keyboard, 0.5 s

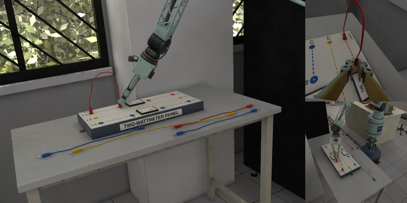R -190 433 1456, -61 79 4, 7 1 100, 11. Camera 521, -3 30 95, 100 9 0

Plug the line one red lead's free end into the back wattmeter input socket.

> a2 f20 l1 x11
